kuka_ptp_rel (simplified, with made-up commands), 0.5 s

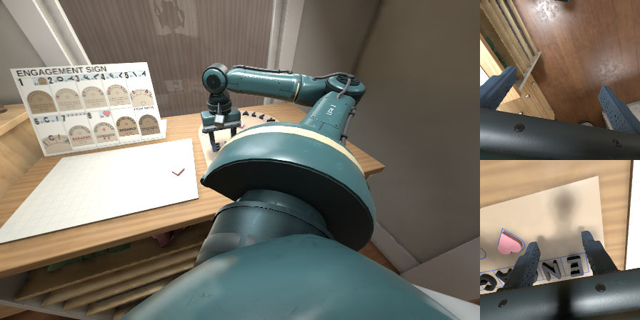R joints 78 112 -70 122 98 -97 65, 246 -487 885, -2 -1 -100, 81 59 -2, 57. L joints 154 34 -120 92 -40 101 -131, 378 175 1136, 0 0 -100, 0 100 0, 110. Torso joints 259. Base. Head -72 40. Camera 56 -81 1197, 24 -73 -64, -95 -31 0

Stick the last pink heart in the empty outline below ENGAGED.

R: PTP_REL {A1 -3.07, A2 -23.75, A3 4.49, A4 -3.74, A5 -4.36, A6 -3.20, A7 20.03}
L: PTP_REL {A1 0.05, A2 0.01, A3 0.02, A4 0.04, A5 0.02, A6 0.00, A7 0.04}
